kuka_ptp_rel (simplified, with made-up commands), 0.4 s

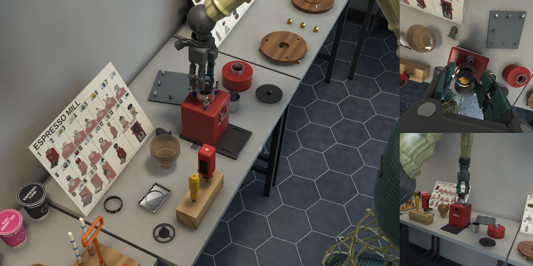R joints 144 16 9 101 -26 -47 30, 759 -277 263, 0 0 -100, -25 -97 0, 55. Torso joints 643. Base. Camera 485 972 1452, 14 -64 -75, -98 -21 0

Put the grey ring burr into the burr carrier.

PTP_REL {A1 -0.17, A2 0.00, A3 -0.07, A4 0.06, A5 -0.03, A6 0.25, A7 -0.02}
GRIP(49.6)
